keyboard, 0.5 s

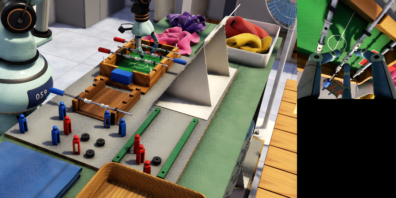R 24 651 1467, 13 99 4, 40 -9 91, 43, tips 0 -26 146, 26 17 147, -26 16 147. Base. Camera 726, 3 52 85, 100 -6 0

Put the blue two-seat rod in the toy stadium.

> a8 r25 s17 e6 x25 thumb 0 12 -3 index -14 -8 -5 middle 13 -9 -4
